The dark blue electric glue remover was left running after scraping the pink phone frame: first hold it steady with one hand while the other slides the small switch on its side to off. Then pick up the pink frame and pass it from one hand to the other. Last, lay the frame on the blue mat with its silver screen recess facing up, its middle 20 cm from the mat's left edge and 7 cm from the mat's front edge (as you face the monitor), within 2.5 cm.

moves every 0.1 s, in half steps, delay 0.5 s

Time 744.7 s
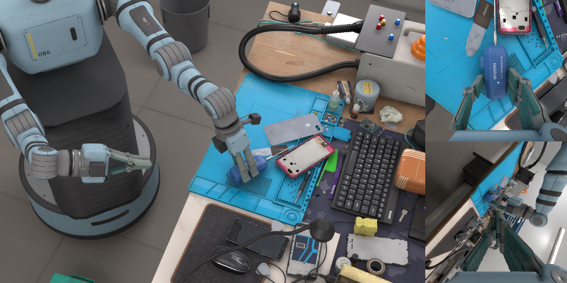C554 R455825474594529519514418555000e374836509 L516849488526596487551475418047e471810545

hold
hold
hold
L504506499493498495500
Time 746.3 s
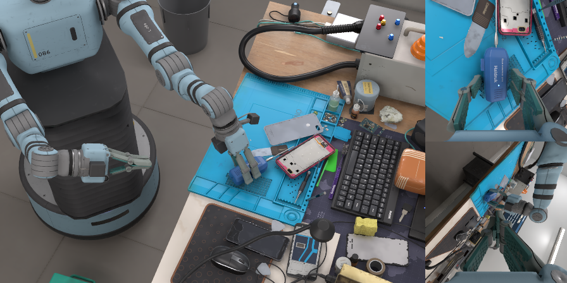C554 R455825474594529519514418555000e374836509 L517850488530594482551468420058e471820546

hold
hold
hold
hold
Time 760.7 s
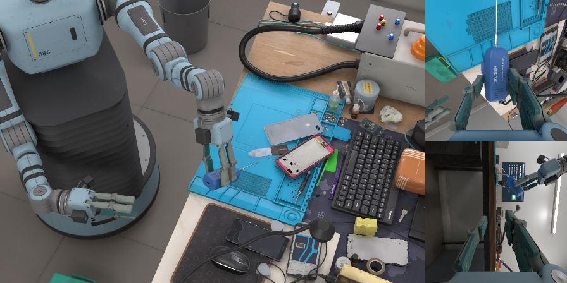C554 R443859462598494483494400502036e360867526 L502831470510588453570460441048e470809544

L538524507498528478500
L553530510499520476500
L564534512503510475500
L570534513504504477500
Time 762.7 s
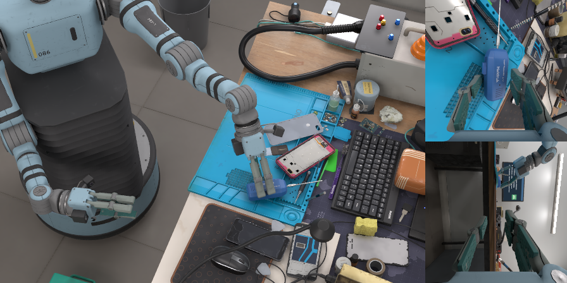C554 R443859462598494483494400502036e360867526 L528848474524583449517445418060e478815550

L506442529506504487500
L522454530510508478500
L536474526513510471500
L539484523516510468500
L539490523518510468522
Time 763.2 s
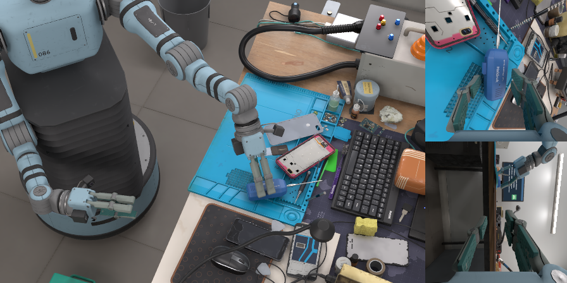C554 R443859462598494483494400502036e360867526 L528846475525583449517445418060e479816550

L539494523518510468500
L540498525518508470528
L540500525518508470500
L537502523521508471500
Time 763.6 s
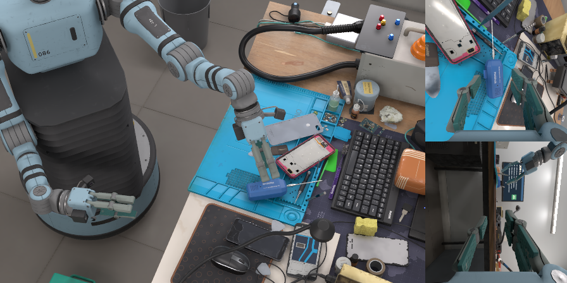C554 R442859462598494483494400502036e360867526 L533838481535581453503449414060e479817551

L537504523521508471500
L535508524523508473500
L534510526523508473500
L533512524523508473500
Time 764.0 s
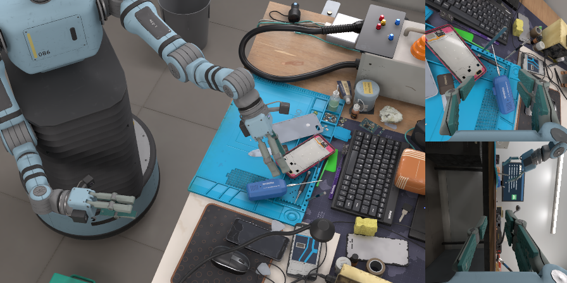C554 R442859462598494483494400502036e360867526 L541837486550577461487462409090e480819552

L533514524526508475500
L524510520520506480500
L510506510510504490500
hold
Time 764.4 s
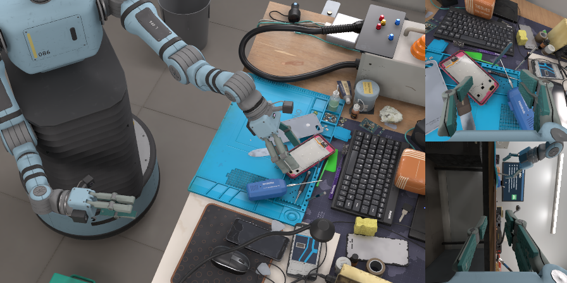C554 R443859462598494483494400502036e360867526 L549838491562572469475481405090e480822552

hold
hold
L511524492
L522548486
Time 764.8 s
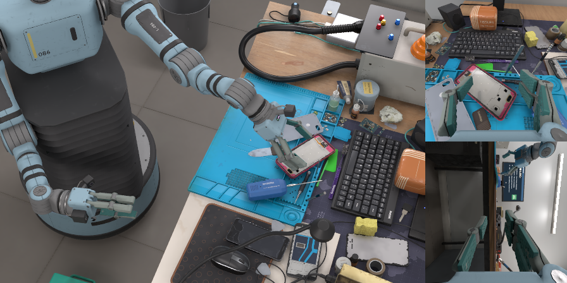C554 R443859462598494483494400502036e360867526 L555840495571566476468500405090e480826553

L524552485
L518540490
L509520496
L500506500500500500500
L489500508500494500500
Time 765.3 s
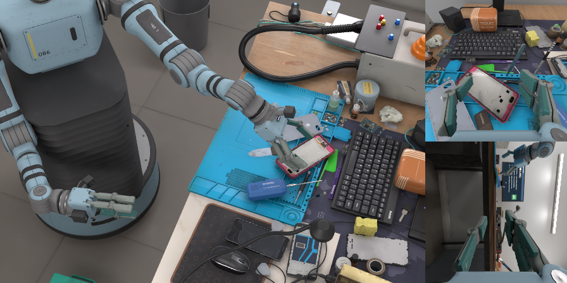C554 R442859462598494483494400502036e360867526 L556844494571566476468500405090e480824553

L477500517500486500500
L470502522500480502500
L468502523501478504500
L468502523501476506500
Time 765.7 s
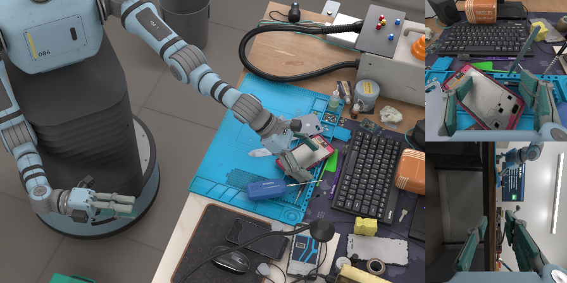C554 R442859462598494483494400502036e360867526 L559850493571566476468500405090e480821552

L468502525502474510500
L469502527502472512500
L469502527503474514500
L473502528503474516500
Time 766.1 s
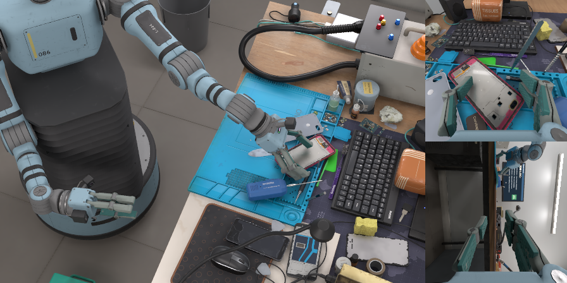C554 R443859462598494483494400502036e360867526 L555850496573566483478499403090e478829552

L473504530503474516500
L482504520502482512500
L493500507
hold
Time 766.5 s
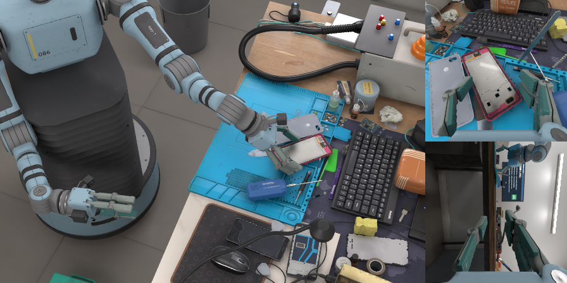C554 R443859462598494483494400502036e360867526 L548851501571571496496498400090e475829550

hold
hold
hold
L500500500498500500497
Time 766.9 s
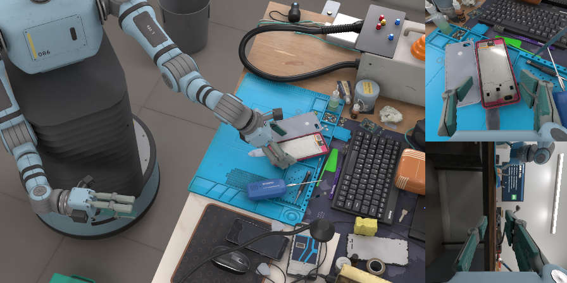C554 R442859462598494483494400502036e360867526 L544851505564576506510499401090e475825549

L495502497494492501500
L491502494491484504500
L488502492487480505500
L488500492487480505500
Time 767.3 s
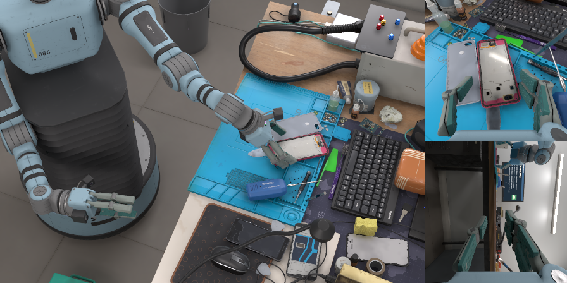C554 R443859462598494483494400502036e360867526 L544851505564577506510500401090e475825549

L491500496493488504500
hold
hold
L502500500500500500500
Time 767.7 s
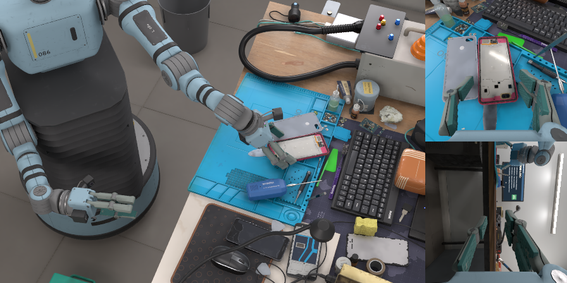C554 R443859462598494483494400502036e360867526 L543851504562578507520494402087e475822548

L500500500500500500460
L500500500500500500460
L500498500500500500460
L500498500500500500460
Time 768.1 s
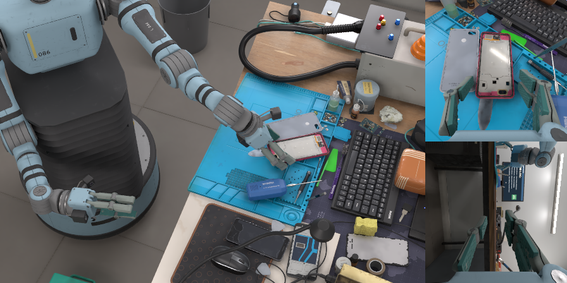C554 R443859462598494483494400502036e360867526 L542851504560580508525491404087e474820548

L500500500500500500490
L500500500500500500490
L500500500500500500490
hold
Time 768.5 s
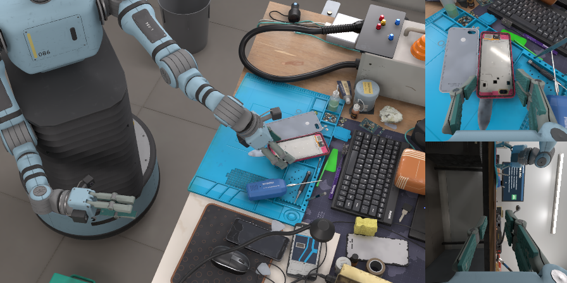C554 R442859462598494483494400502036e360867526 L542852504560580508525491404075e474820547

hold
hold
hold
hold
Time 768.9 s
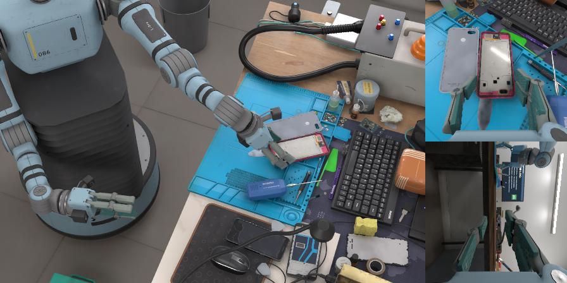C554 R443859462598494483494400502036e360867526 L542852503560580508525491404074e474819547

L488472502
L472446502500504498500
L447440480504514497500
L426450456507526495500
L414462438507536495500
L409474432505542495500
L409484431504546497500
L411490432504548497500
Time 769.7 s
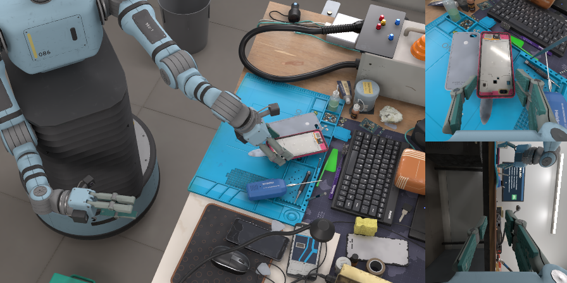C554 R443859462598494483494400502036e360867526 L538844503561579505522490403074e472822546

L409496434502550498500
L410500438502552498500
L415506441500550500500
L413512444500550500500
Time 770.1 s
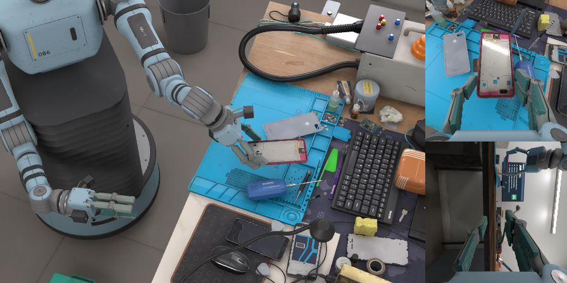C554 R443859462598494483494400502036e360867526 L520837491564577492496494400074e461825541

L412518446500550500500
L413522450500550502500
L411528454499550504500
L415534460497548505500
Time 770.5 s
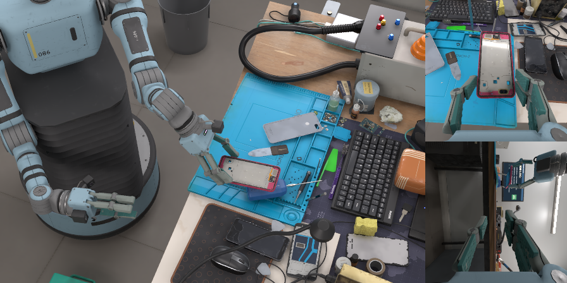C554 R443859462598494483494400502036e360867526 L502837477559576472461496408074e452830539

L435538472499536504500
L462536485498520502500
L485534495
L496532499498504500500
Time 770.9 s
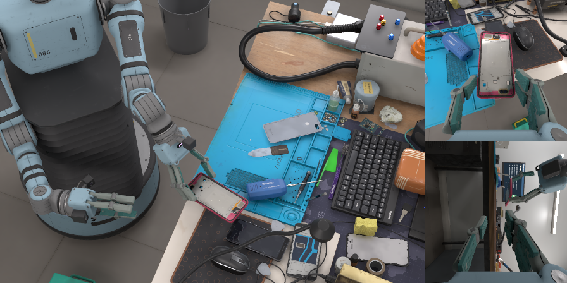C554 R442859462598494483494400502036e360867526 L484841467545576454432497427074e444834539

L500520500500502500500
hold
hold
hold
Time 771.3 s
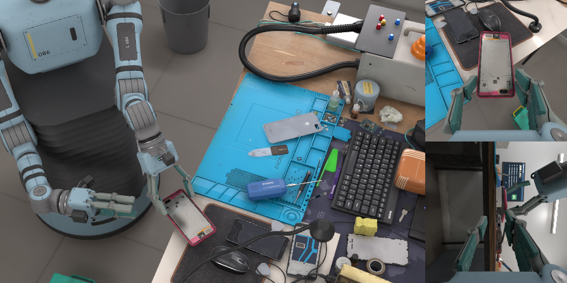C554 R442859462598494483494400502036e360867526 L473848461533577445418494443074e441840540

L498504500
L500508500
L500506502
L500506502500500502514
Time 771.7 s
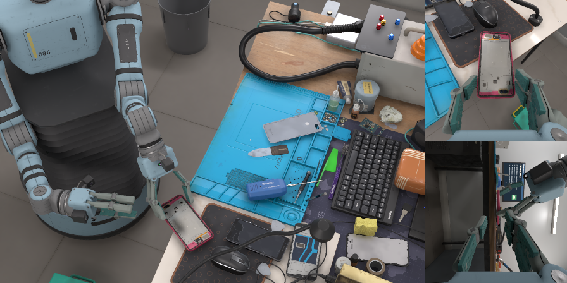C554 R442859462598494483494400502036e360867526 L473852461532577444417494444074e441842541

hold
hold
hold
L500498502
L501470504
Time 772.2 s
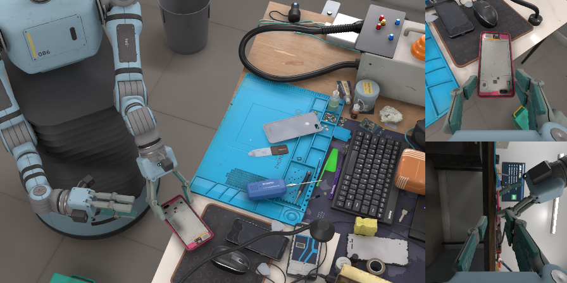C554 R442859462598494483494400502036e360867526 L472852461533576444417495444075e440842541

L504440507503500505500
L515424515509500516500
L531428522514500528500
L540440529515500534500
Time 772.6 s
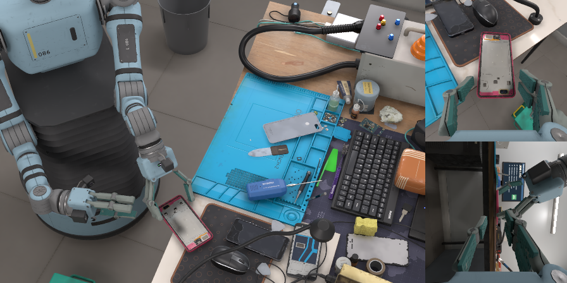C554 R442859462598494483494400502036e360867526 L472853461532577444417494444088e440842541

L543448532513500536508
L540454535512500538500
R504500499 L536460538508498539500
R527498495 L532468537506496540500
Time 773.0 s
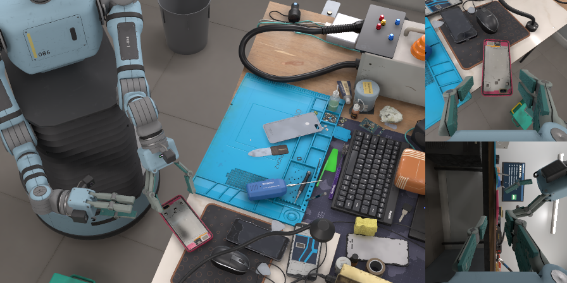C554 R442859462598494483494400502036e360867526 L474841464526581448418490444088e448830538

R551496490 L529472535504496540500
R566496491 L529476535502496540500
R562496496 L527480533500494539500
R540496498 L525482532499490537500
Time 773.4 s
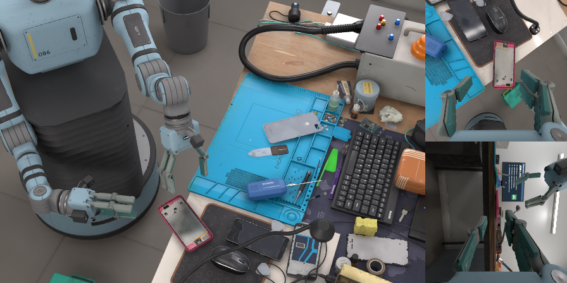C554 R443859462598494483494400502036e360867526 L483831470504589455422475442096e463814541

L522486526499490535500
R500500500 L513492516498494523500
hold
L500498502
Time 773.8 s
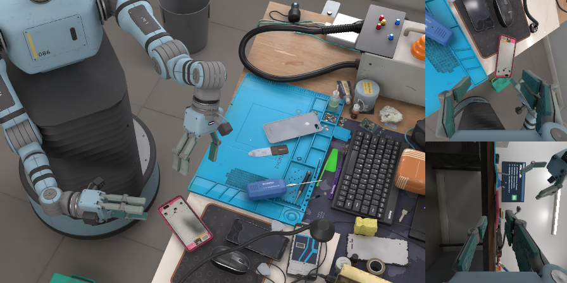C554 R453859461598493484493400502036e368860522 L489826477480588457434455439096e474805547

hold
L500500500
hold
hold
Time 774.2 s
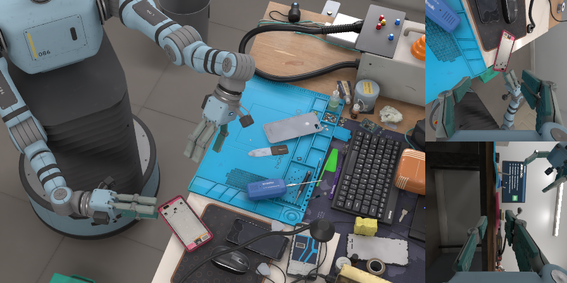C554 R457858461598494483494400502036e369859522 L493823482464582455448442437096e479801551

R520496496500502500495
R538494495500502500490
R547492493
R545492491502502500500
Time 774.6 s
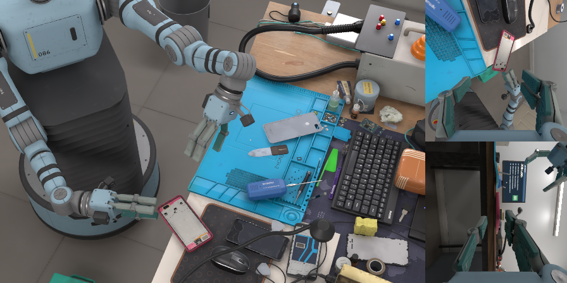C554 R457858461598494483494400502036e369859522 L493823482465582455448443437096e479801550

R529494494
hold
hold
hold
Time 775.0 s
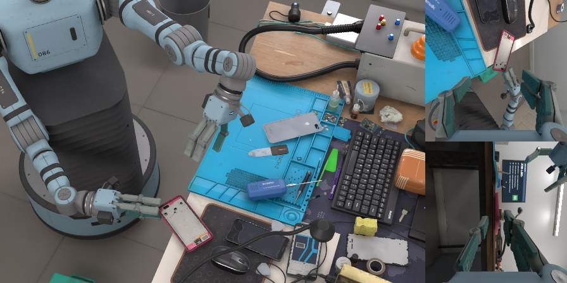C554 R462858460598494483494400502026e373853519 L493823482465582455448443437096e479801550

hold
R500500500500500500474
hold
R500500500
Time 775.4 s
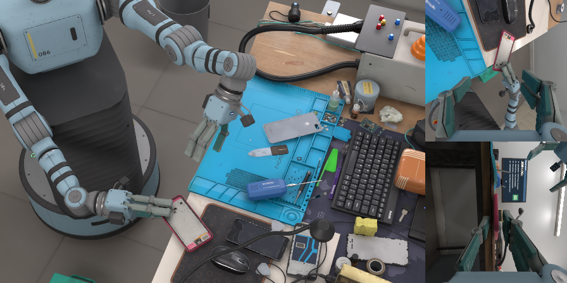C554 R467857459598493482494400501026e375849517 L493823482465582455448443437096e479801550

hold
hold
hold
R495476505496498501500
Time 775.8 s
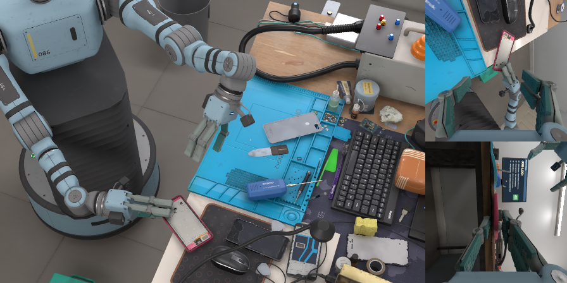C554 R467857459598494482494400501008e375849517 L493823482465582455448443437096e479801550

R494454509490496502500
R500452518483490505500
R507464527475484507500
R514472530469480508500
R514480530467478509500
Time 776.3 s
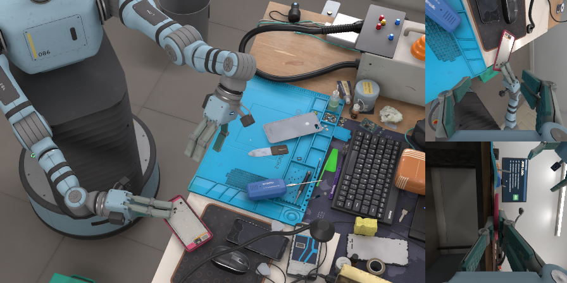C554 R467857459598494482494400501006e375850518 L493823482465582455448443437096e479801551

R512482530467478509500
R510482529469480510500
R508482531469478510500
R506484529469478508500
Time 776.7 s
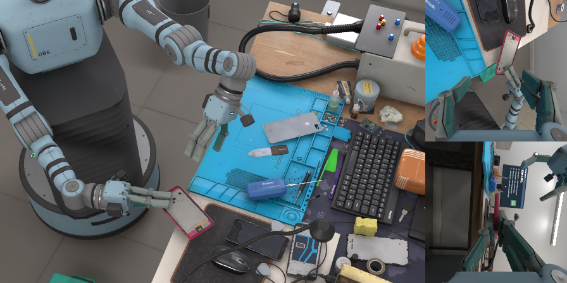C554 R467848463599497490498401515006e376849518 L493823482465582455448443437096e479801550

R504486528469478506500
R502486528469478508500 L498502500
R498488531469478508500 L498512500501496506500
R498488529471478508500 L498522498502492510500
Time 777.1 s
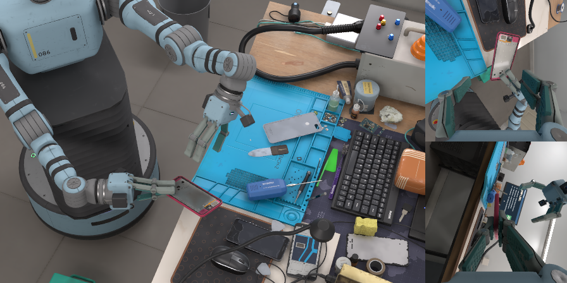C554 R470844469600503505501407538006e377842515 L493823482465582455448443437096e479801550

R497492517482486504500 L498518498
hold
hold
hold
